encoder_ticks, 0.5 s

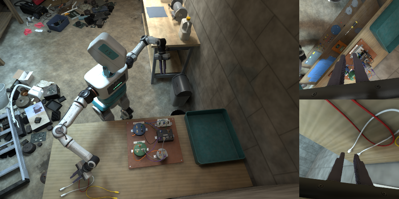R joints 107 75 -127 84 -124 97 110, 350 -705 85, -30 -69 -66, 95 -23 -19, 26. L joints 75 102 -37 119 -58 87 122, 353 365 320, 45 -36 -82, 89 18 41, 20. Torso joints 375. Base. Camera 790 -489 1411, -28 44 -86, 79 62 6
3266,2905,603,3000,634,3152,3294,26,2903,3213,1627,3397,1391,3038,3436,20,375,0,0,2048

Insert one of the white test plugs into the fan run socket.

3117,2842,640,2818,624,3073,3460,26,2903,3215,1626,3398,1392,3037,3434,20,375,0,0,2048
